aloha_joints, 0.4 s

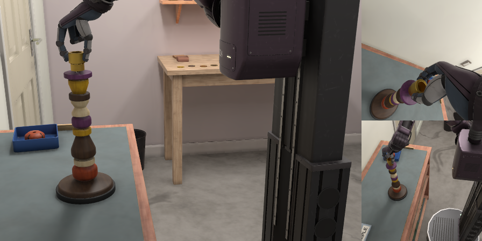R joints 135 3 -122 104 -82 74 -60, 473 30 1195, -1 1 -100, 86 -51 -1, 28, tips 13 18 105, 20 57 106, 6 59 105, -8 33 51, -17 33 46. Torso joints 770. Base. Camera 477 1033 1359, -22 -93 -30, -97 23 0
[2.357, 0.048, -2.138, 1.811, -1.438, 1.292, -1.042, 0.35, 0.013, 0.018, 0.105, 0.020, 0.057, 0.106, 0.006, 0.059, 0.105, -0.008, 0.033, 0.051, -0.017, 0.033, 0.046, 0.770, 0.000, 0.000, 0.000]

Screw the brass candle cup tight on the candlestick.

[2.370, 0.000, -2.163, 1.769, -1.375, 1.317, -0.984, 0.46, 0.013, 0.012, 0.104, 0.021, 0.063, 0.106, 0.005, 0.065, 0.106, -0.008, 0.033, 0.052, -0.017, 0.033, 0.047, 0.771, 0.000, 0.000, 0.000]
